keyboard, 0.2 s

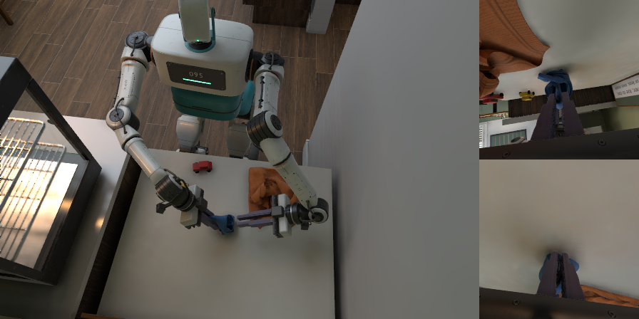R -66 1067 349, 49 86 -13, 2 14 99, 8. L 21 1026 347, -90 44 1, -2 -2 -100, 13. Base. Camera 1829, 1 87 50, 100 -1 0

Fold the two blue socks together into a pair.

R> a3 r14 w2 e1 j1 x3 L> a2 r7 s1 i4 q3 l1 z4
